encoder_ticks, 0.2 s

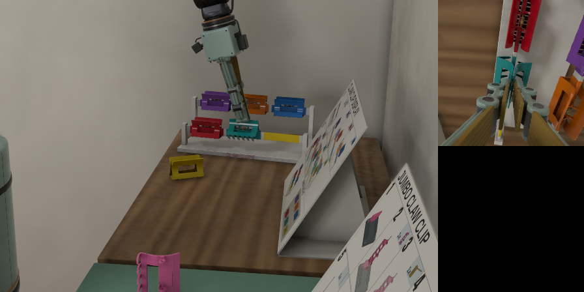R joints 28 50 93 -26 34 91, 771 -489 897, -2 -27 -96, 99 -13 1, 8. Torso joints 160. Camera -1140 -656 1386, 95 11 -29, 12 -99 1
2367,2619,3101,1750,2434,3082,8,160

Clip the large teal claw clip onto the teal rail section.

2367,2621,3100,1749,2433,3085,38,160
